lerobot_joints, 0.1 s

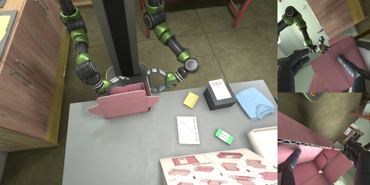R joints -13 -8 108 14 -73 -117, 424 -9 58, -12 74 -66, -73 39 56, 120, tips 0 -69 146, 12 68 146, -12 68 147. L joints 26 -5 88 59 -90 -141, 409 142 94, -7 -100 2, 59 -6 -80, 74, tips 0 46 145, 12 -45 146, -12 -45 147. Torso joints 659. Base. Camera 843 66 819, -46 1 -89, 12 99 -5
{"right_j1.pos": -12.8, "right_j2.pos": -8.1, "right_j3.pos": 107.7, "right_j4.pos": 13.6, "right_j5.pos": -73.4, "right_j6.pos": -117.3, "right_grip.pos": 95, "right_thumb_x.pos": 0.0, "right_thumb_y.pos": -69.3, "right_thumb_z.pos": 145.6, "right_index_x.pos": 11.5, "right_index_y.pos": 67.8, "right_index_z.pos": 146.4, "right_middle_x.pos": -11.5, "right_middle_y.pos": 68.3, "right_middle_z.pos": 146.7, "left_j1.pos": 25.8, "left_j2.pos": -5.3, "left_j3.pos": 88.5, "left_j4.pos": 59.4, "left_j5.pos": -89.8, "left_j6.pos": -141.1, "left_grip.pos": 59, "left_thumb_x.pos": 0.0, "left_thumb_y.pos": 46.3, "left_thumb_z.pos": 145.5, "left_index_x.pos": 11.5, "left_index_y.pos": -45.2, "left_index_z.pos": 146.3, "left_middle_x.pos": -11.5, "left_middle_y.pos": -45.1, "left_middle_z.pos": 147.0, "t1.pos": 659.1, "forward.pos": 0.0, "left.pos": 0.0, "turn_left.pos": 0.0}

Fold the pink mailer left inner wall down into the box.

{"right_j1.pos": -12.0, "right_j2.pos": -6.9, "right_j3.pos": 104.3, "right_j4.pos": 15.3, "right_j5.pos": -75.1, "right_j6.pos": -117.5, "right_grip.pos": 100, "right_thumb_x.pos": 0.0, "right_thumb_y.pos": -88.4, "right_thumb_z.pos": 137.7, "right_index_x.pos": 11.5, "right_index_y.pos": 68.4, "right_index_z.pos": 146.4, "right_middle_x.pos": -11.5, "right_middle_y.pos": 68.2, "right_middle_z.pos": 146.7, "left_j1.pos": 22.0, "left_j2.pos": -1.1, "left_j3.pos": 84.7, "left_j4.pos": 56.4, "left_j5.pos": -86.1, "left_j6.pos": -134.0, "left_grip.pos": 59, "left_thumb_x.pos": 0.0, "left_thumb_y.pos": 46.8, "left_thumb_z.pos": 145.8, "left_index_x.pos": 11.5, "left_index_y.pos": -45.7, "left_index_z.pos": 146.0, "left_middle_x.pos": -11.5, "left_middle_y.pos": -45.4, "left_middle_z.pos": 147.1, "t1.pos": 658.0, "forward.pos": -0.1, "left.pos": 0.0, "turn_left.pos": 0.0}
